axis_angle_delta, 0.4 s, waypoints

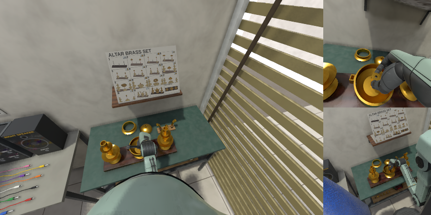R 513 61 157, 10 36 -93, 96 -29 -1, 12, tips 18 34 148, 22 76 150, 8 54 75, -14 52 67. Base. Head -12 46. Camera 109 -18 936, 67 -15 -72, -21 -98 0

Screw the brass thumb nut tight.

position: -0.1 0.0 0.0; rotation: 0.00 0.00 -1.00 1.0; gripper: 1.4; thumb: 0.0 -0.1 0.0; index: 0.0 0.1 0.0; middle: 0.0 0.0 0.0; ring: 0.0 0.0 0.0
base: 0.0 0.0 0.0
